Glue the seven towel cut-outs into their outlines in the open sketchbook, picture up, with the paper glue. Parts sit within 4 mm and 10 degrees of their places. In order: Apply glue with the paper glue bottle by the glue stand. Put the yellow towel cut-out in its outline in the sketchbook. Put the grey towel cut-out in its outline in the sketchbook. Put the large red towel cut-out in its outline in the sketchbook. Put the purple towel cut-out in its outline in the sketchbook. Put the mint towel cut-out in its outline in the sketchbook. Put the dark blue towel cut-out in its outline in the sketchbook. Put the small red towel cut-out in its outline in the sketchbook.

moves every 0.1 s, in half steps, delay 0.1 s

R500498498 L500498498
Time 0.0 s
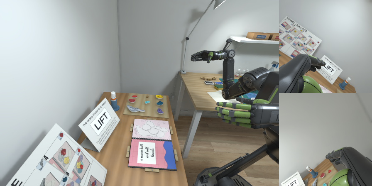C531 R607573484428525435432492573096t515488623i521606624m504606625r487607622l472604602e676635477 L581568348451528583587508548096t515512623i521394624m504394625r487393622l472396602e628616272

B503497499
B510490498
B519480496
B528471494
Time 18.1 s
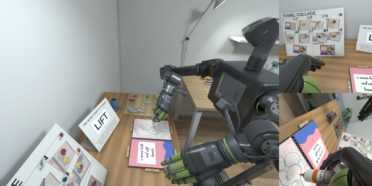C531 R527625392448585500501501400022t515527624i524565626m506563625r490544556l478542551e553601489 L536599316482588544593501537096t515512623i521394624m504394625r487393622l472396602e625599272

R504510500
R506524498
R504524500
R502516502
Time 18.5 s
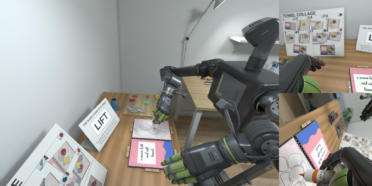C531 R527628392448585500501501400022t515527624i524565626m506563625r490544556l478542551e554603489 L536599316482588544593501537096t515512623i521394624m504394625r487393622l472396602e625599272

R502508502
hold
hold
R506488500t504520494
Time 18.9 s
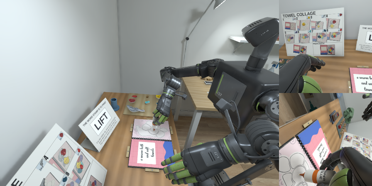C531 R527630392448585500501501400022t515527624i524565626m506563625r490544556l478542551e555605489 L536599316482588544593501537096t515512623i521394624m504394625r487393622l472396602e625599272

R514480494
R536484478
R556496467
R542508476
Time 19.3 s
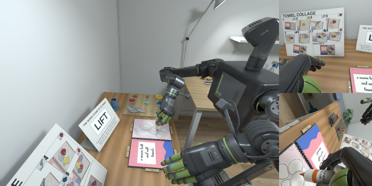C531 R534628387448585500501501400022t516527624i524565626m506563625r490544556l478542551e552605484 L536599316482588544593501537096t515512623i521394624m504394625r487393622l472396602e625599272

R516514494
R502510502
R502500504
R504490506
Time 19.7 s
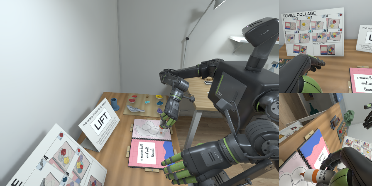C531 R536630386448585500501501400022t516527624i524565626m506563625r490544556l478542551e553606483 L536599316482588544593501537096t515512623i521394624m504394625r487393622l472396602e625599272

R508480514
R524484534
R537496554e519492552
R528508540
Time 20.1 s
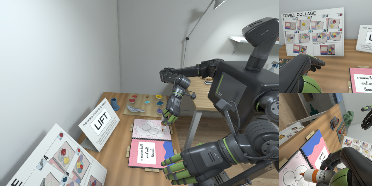C531 R540628391448585500501501400022t516527624i524565626m506563625r490544556l478542551e553605486 L536600316482588544593500537096t515512623i521394624m504394625r487393622l472396602e625599272

R510514516
R502512502
R500502500t501520494
R498490502
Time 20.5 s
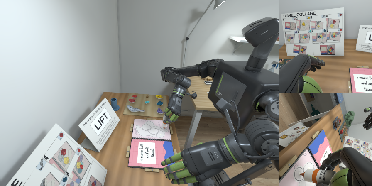C531 R542630395448585500501501400022t516527624i524565626m506563625r490544556l478542551e556606491 L536600316482588544593500537096t515512623i521394624m504394625r487393622l472396602e625599272

R490480508
R468484520
R450496527
R464508522
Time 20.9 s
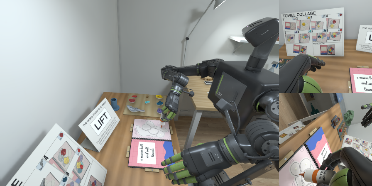C531 R537628397448585500501501400022t516527624i524565626m506563625r490544556l478542551e556604493 L536599316482588544593501537096t515512623i521394624m504394625r487393622l472396602e625599272

R490514508
R502510502
hold
R498490506
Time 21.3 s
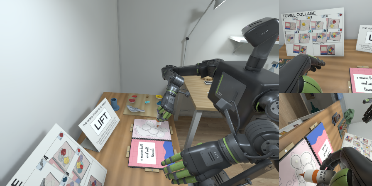C531 R534630399448585500501501400022t515527624i524565626m506563625r490544556l478542551e558604496 L536599316482588544593501537096t515512623i521394624m504394625r487393622l472396602e625599272

R488480514
R458484536
R437496551
R456508540
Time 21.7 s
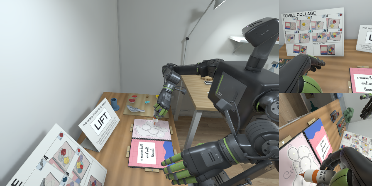C531 R525628405448585500501501400022t515527624i524565626m506563625r490544556l478542551e560601501 L536599316482588544593501537096t515512623i521394624m504394625r487393622l472396602e625599272

R486514514
R502510500
hold
R500490498
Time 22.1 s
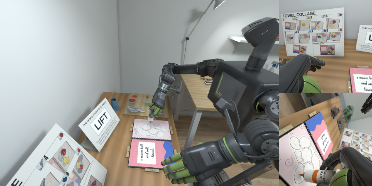C531 R523630406448585500501501400022t515527624i524565626m506563625r490544556l478542551e562601502 L536599316482588544593501537096t515512623i521394624m504394625r487393622l472396602e625599272

R494480492
R476484472
R462496458
R474508468
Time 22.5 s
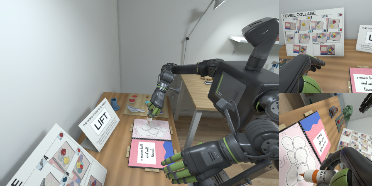C531 R518628401448585500501501400022t515527624i524565626m506563625r490544556l478542551e557601496 L536599316482588544593501537096t515512623i521394624m504394625r487393622l472396602e625599272

R492514490t503520494
R502510502
R504500504
R498490502
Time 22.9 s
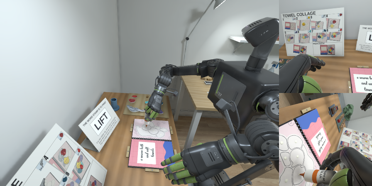C531 R517630399448585500501501400022t515527624i524565626m506563625r490544556l478542551e557602495 L536599316482588544593501537096t515512623i521394624m504394625r487393622l472396602e625599272

R488482494
R462484476
R442494463
R458506474
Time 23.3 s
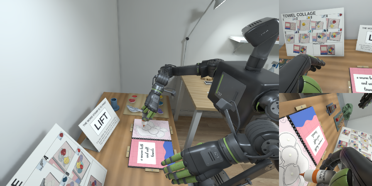C531 R511628395448585500501501400022t516527624i524565626m506563625r490544556l478542551e554601491 L536599316482588544593501537096t515512623i521394624m504394625r487393622l472396602e625599272

R488514492
R502510504
hold
hold
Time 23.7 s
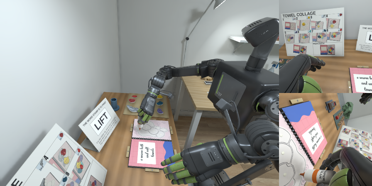C531 R507630393448585500501501400022t516527624i524565626m506563625r490544556l478542551e553602487 L536599316482588544593501537096t515512623i521394624m504394625r487393622l472396602e625599272

hold
hold
hold
R506490500
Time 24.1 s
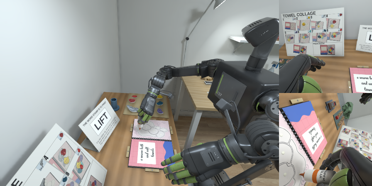C531 R507630393448585500501501400022t516527624i524565625m506563625r490544556l478542551e553602487 L536599316482588544593501537096t515512623i521394624m504394625r487393622l472396602e625599272

R510480494
R524482476
R538494464
R528506474
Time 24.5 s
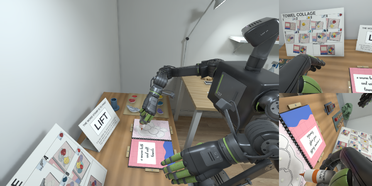C531 R512628388448585500501501400022t516527624i524565626m506563625r490544556l478542551e551601484 L536599316482588544593501537096t515512623i521394624m504394625r487393622l472396602e625599272

R510514492
R502510504
hold
R502492504
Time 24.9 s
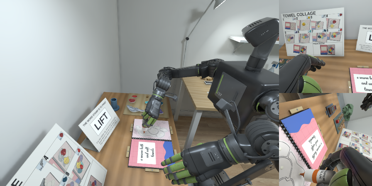C531 R513630387448585500501501400022t516527624i524565626m506563625r490544556l478542551e551603483 L536599316482588544593501537096t515512623i521394624m504394625r487393622l472396602e625599272

R498482506e496484502
R488462516500504500500
R478446528500508500500
R463434546498512498500
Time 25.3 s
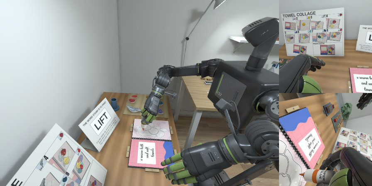C531 R511625389448585501499501400022t516527624i524565626m506563625r490544556l478542551e551600484 L536599316482588544593500537096t515512623i521394624m504394625r487393622l472396602e625598272

R449428561498516498500
R437440575500520500500
R433454581500522500500
R433472581500522498500
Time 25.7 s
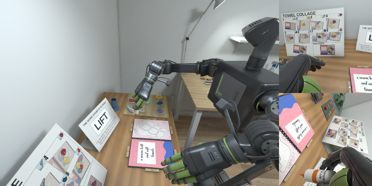C531 R499612403449586507486500401022t516527624i524565626m506563625r490544556l478542551e551592489 L536599316482588544593501537096t515512623i521394624m504394625r487393622l472396602e625598272

R431482581500520500500
R429492583500522500500
R425498587500524500500
R429502585500522500500
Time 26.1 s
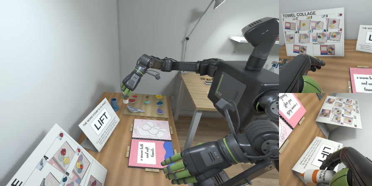C531 R483609421452586515470500405022t516527624i524565626m506563625r490544556l478542551e553590494 L536599316482588544593501537096t515512623i521394624m504394625r487393622l472396602e625598272

R433504581500522500500
R435504577500520500500e500490502
R439506571500518500500
R457518554500514500500
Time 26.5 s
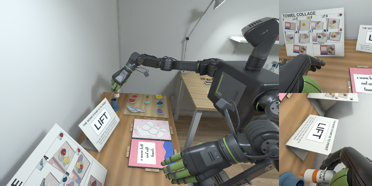C531 R466611441457587523454501411022t516527624i524565626m506563625r490544556l478542551e553588495 L536599316482588544593501537096t515512623i521394624m504394625r487393622l472396602e625599272

R478530530500508502500
R492538512
R500536504
R502530500
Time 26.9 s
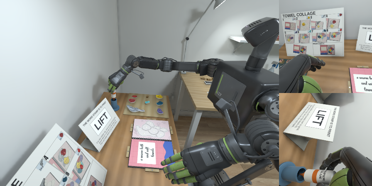C531 R463619445457587525451500413022t516527624i524565626m506563625r490544556l478542551e554591495 L536599316482588544593501537096t515512623i521394624m504394625r487393622l472396602e625598272

R502518500
hold
hold
hold
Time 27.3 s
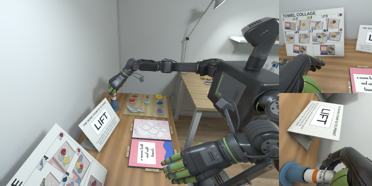C531 R463621445457587525451500413022t516527624i524565626m506563625r490544556l478542551e554593495 L536599316482588544593501537096t515512623i521394624m504394625r487393622l472396602e625598272

hold
R502498500502500502500
R504500498504500504500
R504502498502500504500
R502502502
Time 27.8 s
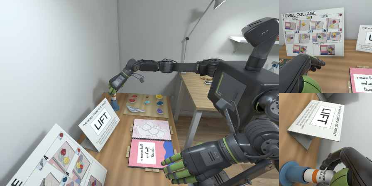C531 R463622444455585526451501413022t516527624i524565626m506563625r490544556l478542551e555593496 L536599316482588544593501537096t515512623i521394624m504394625r487393622l472396602e625598272

R502502502
R502504502
R502506500
R502506500
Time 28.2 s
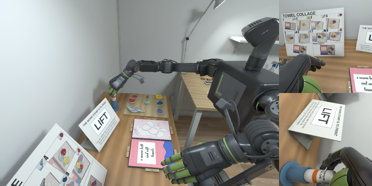C531 R463623444455585526451500413022t516527624i524565626m506563625r490544556l478542551e555593496 L536599316482588544593501537096t515512623i521394624m504394625r487393622l472396602e625598272

R502504500
R502500502
hold
hold
R502502502
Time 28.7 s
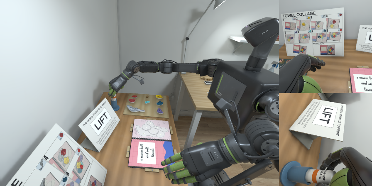C531 R463624444455585526451501413022t516527624i524565626m506563625r490544556l478542551e555594496 L536599316482588544593501537096t515512623i521394624m504394625r487393622l472396602e625598272

R502506502
R502508502
R502508500
R504508500
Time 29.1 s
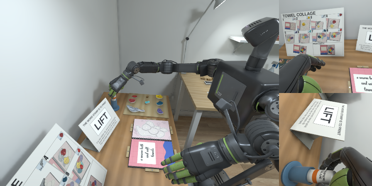C531 R463626444455585526451501413022t516527624i524565626m506563625r490544556l478542551e555595496 L536599316482588544593501537096t515512623i521394624m504394625r487393622l472396602e625598272

R504506500
R502502502
hold
hold
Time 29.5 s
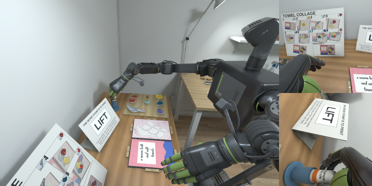C531 R463627444455585526451500413022t516527624i524565626m506563625r490544556l478542551e555595496 L536599316482588544593501537096t515512623i521394624m504394625r487393622l472396602e625598272

Rt502516496i498491498m500494498
Rt501505499i499497499m500498499
Rt500499500i500501500m500501500
Rt500497500i500503500m500503500
Rt500495500i500505500m500505500
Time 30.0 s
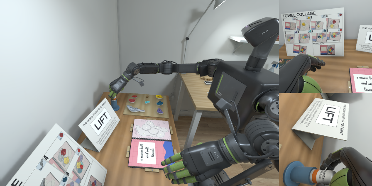C531 R463627444455585526451500413025t516525624i524566626m506564625r490544556l478542551e555595496 L536599316482588544593501537096t515512623i521394624m504394625r487393622l472396602e625598272

Rt499486500i500515500m500517500r500498504l500498504
Rt499489500i500513500m500514500l500499503
Rt499493500i500508500r500498507l501498506
Rr500499504
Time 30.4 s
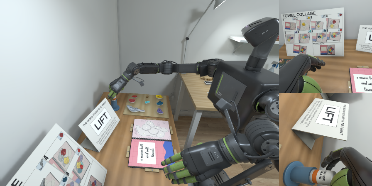C531 R463627444455585526451500413051t515513625i524580626m507579625r490542559l478540554e555595496 L536599316482588544593501537096t515512623i521394624m504394625r487393622l472396602e625598272

Rl500500503
Rr500500502l500500502
Rl500500502
Rr500500502
R504496500r500500502
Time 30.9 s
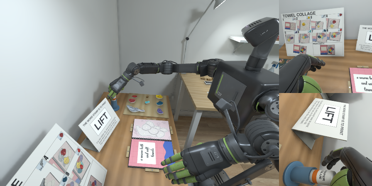C531 R463627444455585526451500413052t515513624i524580626m507580625r490541564l478539559e555595496 L536599316482588544593501537096t515512623i521394624m504394625r487393622l472396602e625598272

R504494500
R506488500r500499501
R508480498
R514466496
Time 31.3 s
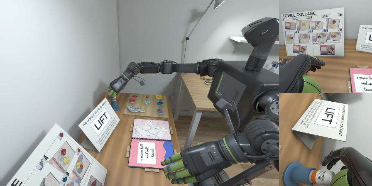C531 R464625444455585526451501413052t515513624i524580626m507580625r490540566l478540559e555595496 L536599316482588544593501537096t515512623i521394624m504394625r487393622l472396602e625599272

R522456498500502500500
R530458514498504498500
R538470534496508496500
R549482557496512492500e535486552
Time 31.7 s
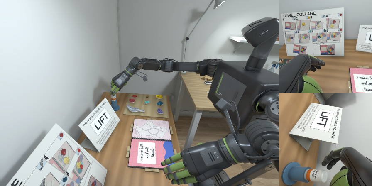C531 R470617447457586526448500415052t515513624i524580626m507580625r490540566l478540559e558592501 L536599316482588544593501537096t515512623i521394624m504394625r487393622l472396602e625598272

R559492575494514490500
R567494577492514490500
R573496569492516490500
R579496559492516490500
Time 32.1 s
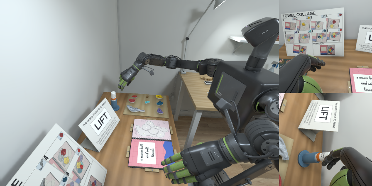C531 R482616460464590526440500420052t515513624i524580626m507580625r490540566l478540559e567590512 L536599316482588544593501537096t515512623i521394624m504394625r487393622l472396602e625599272

R583498549492516488500
R592496541492518488500
R598496535490518490500
R598496525490516490500
